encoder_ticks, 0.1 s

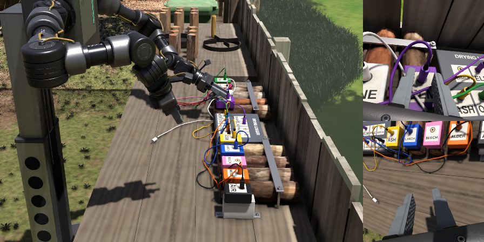R joints 70 78 -69 115 -62 5 -69, 478 -401 1145, 33 41 -85, 33 -89 -31, 27. L joints 52 42 -97 91 20 -38 -105, 659 241 976, 87 -18 -45, -20 -98 1, 27. Torso joints 918. Base. Camera 537 -1652 1701, -3 91 -42, 100 4 0
2848,2939,1261,3360,1342,2108,1263,27,2641,2526,949,3087,2275,1616,850,27,918,0,0,2048

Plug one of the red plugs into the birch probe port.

2848,2940,1261,3360,1343,2108,1263,27,2640,2567,946,3169,2290,1582,827,27,918,0,0,2048
